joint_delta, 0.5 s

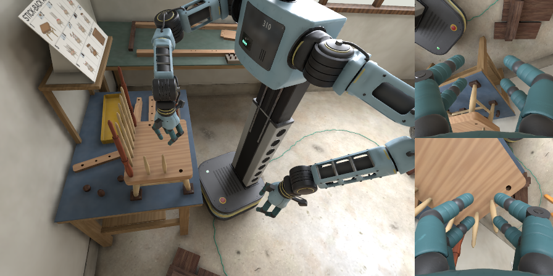R joints 73 8 -93 79 -106 81 132, 449 37 977, 1 0 -100, -52 86 0, 26, tips 19 -21 131, 19 21 131, -19 21 131, -19 -21 131. L joints 86 110 -146 124 -128 32 73, 198 381 864, 15 -15 -98, 71 71 0, 50, tips 19 33 131, 19 -33 131, -19 -33 131, -19 33 131. Torso joints 845. Base. Camera 580 531 1595, -33 -54 -77, -90 43 9

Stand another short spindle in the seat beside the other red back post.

R468760450775438455500501t500500500i500500500m500500500r500500500 L500499500499501499499499t500500500i500500500m500500500r500500500 B500500500
